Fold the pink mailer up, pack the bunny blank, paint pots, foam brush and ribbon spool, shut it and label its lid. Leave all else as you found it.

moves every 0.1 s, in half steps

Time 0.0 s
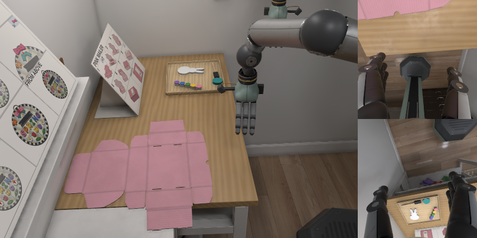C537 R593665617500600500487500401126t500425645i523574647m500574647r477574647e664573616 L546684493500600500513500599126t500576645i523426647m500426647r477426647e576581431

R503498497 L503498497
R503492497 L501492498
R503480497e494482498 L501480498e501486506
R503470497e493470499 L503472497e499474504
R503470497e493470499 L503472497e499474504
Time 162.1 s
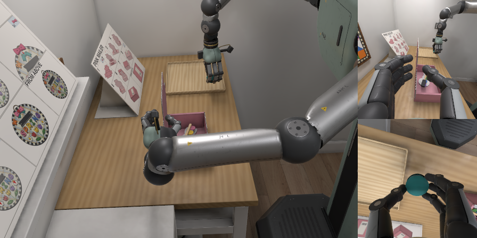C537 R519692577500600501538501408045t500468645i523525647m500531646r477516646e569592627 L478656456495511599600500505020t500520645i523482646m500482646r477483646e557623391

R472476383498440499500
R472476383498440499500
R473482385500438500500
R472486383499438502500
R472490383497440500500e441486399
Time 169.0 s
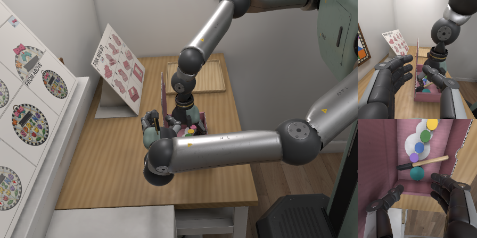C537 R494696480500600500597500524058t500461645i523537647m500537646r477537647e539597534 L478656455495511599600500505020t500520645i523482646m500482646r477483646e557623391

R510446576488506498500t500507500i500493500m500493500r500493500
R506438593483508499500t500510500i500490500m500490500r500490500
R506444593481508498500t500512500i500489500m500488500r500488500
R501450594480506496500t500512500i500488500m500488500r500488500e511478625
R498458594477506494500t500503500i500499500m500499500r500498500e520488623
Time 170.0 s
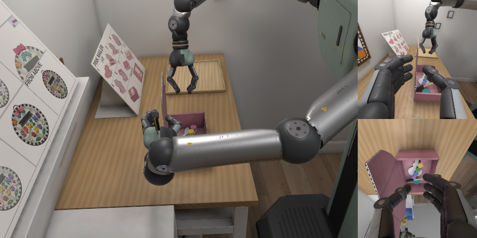C537 R491672530503592461599501510025t500478645i523520647m500521647r477519647e548588602 L478655456495511599600500505020t500520645i523482646m500482646r477483646e557623391

R464476572480504496500t500506498i500497499m500497499r500496499
R450478557483504496500t500501500i500499500m500499500r500499500
R440480544484502497500t500504499i500497499m500498499r500498499
R437484536486502499500t500499501i500500501m500499500r500501500
R438484532487502500500i500501500
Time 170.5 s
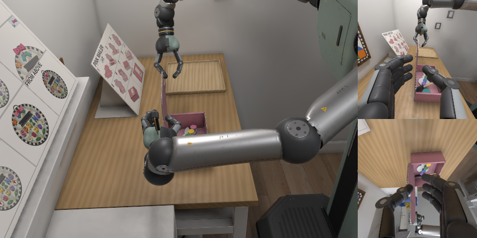C537 R477666544504584446600500507019t500482644i523517646m500518646r477517646e548589602 L478655455495511599600500505020t500520645i523482646m500482646r477483646e557623391

R462490518
hold
hold
hold
hold
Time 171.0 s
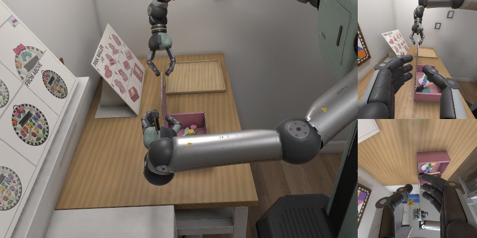C537 R471665547504582443600500507020t500480645i523519647m500518646r477518646e545589598 L478655455495511599600500505020t500520645i523482646m500482646r477483646e557623391

Ri500499500
R501500498
hold
R504498498
hold
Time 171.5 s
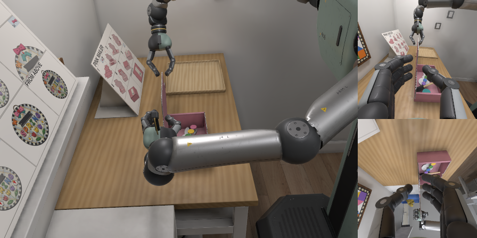C537 R471665546504582443600500507020t500480645i523518646m500518646r477518646e545589597 L478656455495511599600500505020t500520645i523482646m500482646r477483646e557623391

hold
hold
R532506483512522489500
R562514466524542481500
R570514456529548480500e514502524
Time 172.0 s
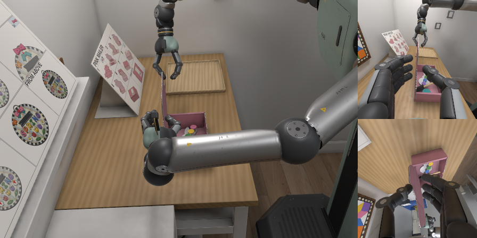C537 R479667542501588453599491486020t500480645i523518646m500518646r477518646e548590603 L478656455495511599600499505020t500520645i523482646m500482646r477483646e557623391

R566514448531546479500e495496491
R558520436532544483500e477494458
R547526424536542488500
R540528414539540491500e455484398
R537530408539536491500e454466364
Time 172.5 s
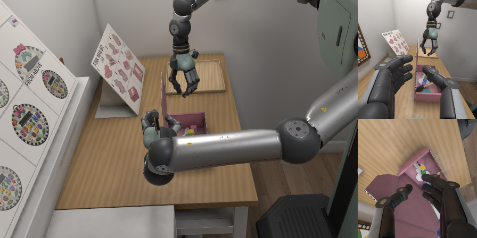C537 R491674525500598480585490448020t500480645i523518646m500518646r477518646e542588591 L478656455495511599600499505020t500520645i523482646m500482646r477483646e557623391

R536532406540536492500e461462333
R531534409539536493500e477472318
R525538417535534495500e491498319
R516542427527532496500e504526340
R510552438521530497500e514544354
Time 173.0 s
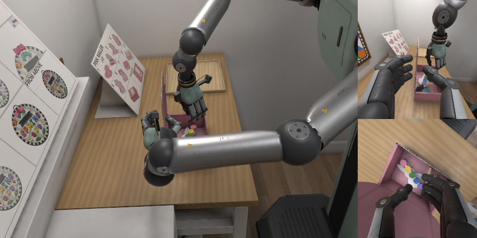C537 R499686499507599515561508421020t500480645i523518646m500518646r477518646e538584546 L478656455495511599600500505020t500520645i523482646m500482646r477483646e557623391

R499556450514526499500
R494560456510524500500
R495558462507524501500
R498534475504514501500
hold
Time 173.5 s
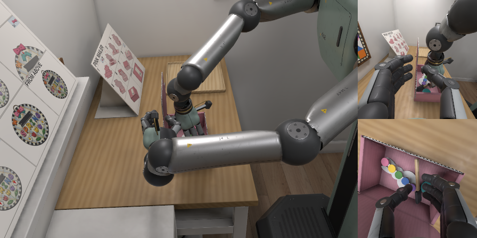C537 R497699489511597521545514412020t500480645i523518646m500518646r477518646e545602518 L478656455495511599600499505020t500520645i523482646m500482646r477483646e557623391

hold
hold
hold
hold
R506498505
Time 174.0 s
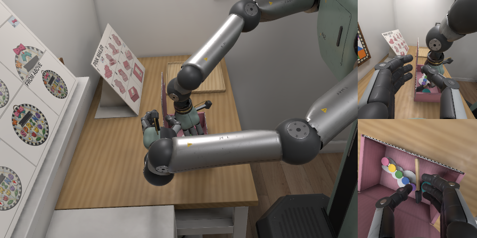C537 R497699489511597521545514412020t500480645i523518646m500518646r477518646e545602518 L478656455495511599600499505020t500520645i523482646m500482646r477483646e557623391

R506496508
hold
hold
hold
hold
R508518506499504502500
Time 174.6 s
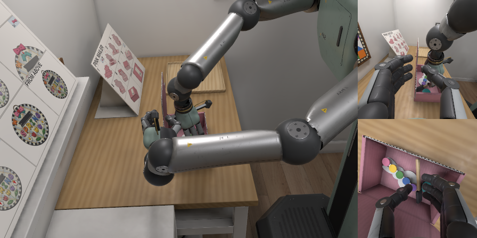C537 R497699490511597521545514412020t500480645i523518646m500518646r477518646e545601519 L478656455495511599600500505020t500520645i523482646m500482646r477483646e557623391

R512534510499506502500
R511538512500506500500
R510534510500504500500
R509528508
R508522509
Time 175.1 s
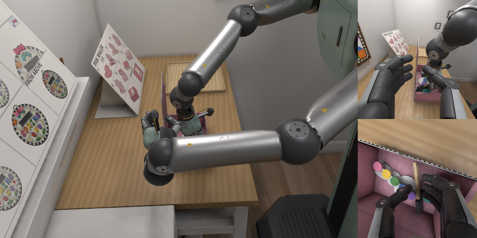C537 R499709492512597521542514410020t500480645i523518646m500518646r477518646e544607521 L478656455495511599600500505020t500520645i523482646m500482646r477483646e557623391

R505512507
hold
R505498504
hold
Rt500502500i500499500r500499500
Rt500505500i500495500m500496500r500495500
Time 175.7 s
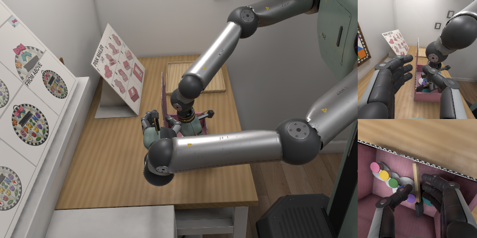C537 R499710492511597520542514410019t500481645i523517646m500518646r477517646e544609521 L478656455495511599600500505020t500520645i523482646m500482646r477483646e557623391

hold
Rt500505500i500495500r500495500
Rt500505500i500495500m500496500r500495500
Rt500505500i500495500m500496500r500495500
Rt500505500i500495500r500495500
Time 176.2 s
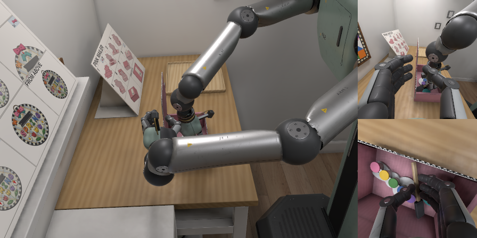C537 R499710492511597520542514410008t500487645i523511647m500513646r477511647e544609521 L478656455495511599600500505020t500520645i523482646m500482646r477483646e557623391

Rt500505500i500495500m500496500r500495500
Rt500505500i500495500m500496500r500495500
Rt500504500m500496500
R505496504t500503500m500496500
R505490504m500496500
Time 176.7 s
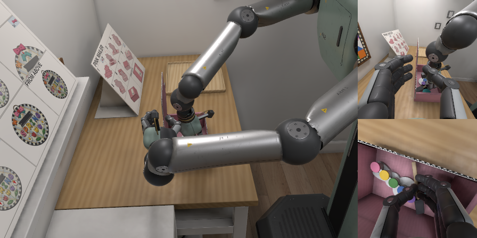C537 R499710492511597520542514410000t500493645i523505647m500508647r477505647e544608521 L478656455495511599600500505020t500520645i523482646m500482646r477483646e557623391

R506484505t500503499i500499500m500499500r500499500
R508478506t500504498i500498499m500498499r500498499
R509472505
R511468506m500498499
R512468507
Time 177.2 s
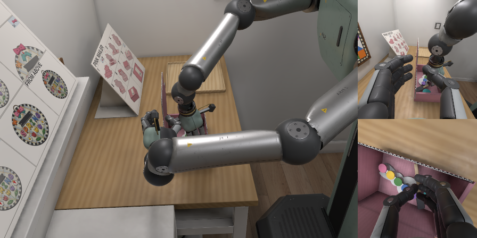C537 R500703493511597520542514410000t500494645i523503646m500509647r477503646e542603525 L478656455495511599600500505020t500520645i523482646m500482646r477483646e557623391

R508480506t500503499
hold
hold
hold
hold
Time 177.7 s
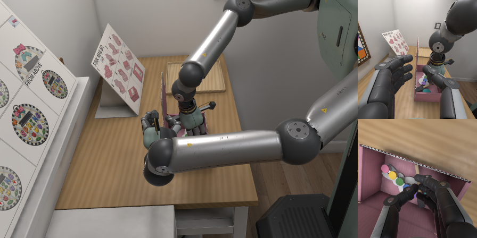C537 R500702493511597520542514410000t500494645i523503646m500509647r477503646e541601526 L478656455495511599600499505020t500520645i523482646m500482646r477483646e557623391

R510484503496486499500t500499500i500503501m500500499r500503501
R517472501493470499500t500485501i500517502m500513500r500517502
R517466501492464501500t500473501i500528502m500526500r500528502
R517470501490464500500t500467500i500531500m500523500r500531500e494458529
R517476501491462498500t500474499i500524499m500521499r500524499e497462526
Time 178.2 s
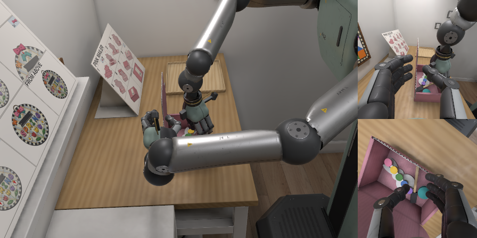C537 R504695493506599516566508425043t500470646i523530648m500530647r477530648e539591534 L478655455495511599600500505020t500520645i523482646m500482646r477483646e557623391

R517480501493458499500
R517486504491454498500i500507499m500507500r500507499
R519492505491450498500
R519496505491448498500
R521498507491446498500
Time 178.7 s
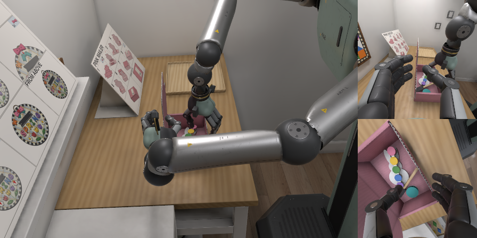C537 R508693493502599511591503458063t500459645i523540646m500540647r477540646e538584542 L478655455495511599600500505020t500520645i523482646m500482646r477483646e557623391

R521498507491446498500
R519498505491448498500
R519498505493448496500
R518502507494450498500
R516508506493456499500e501490508
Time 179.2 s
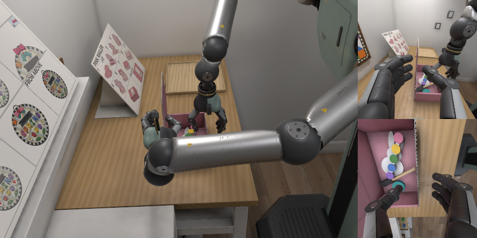C537 R512693494500600504600500508063t500458645i523540646m500540647r477540646e538579548 L478656455495511599600500505020t500520645i523482646m500482646r477483646e557623391

R515512504494464498500
R513522503496474499500
R510532503497484500500
R506538502497490500500e492538501
R504540501e490548502
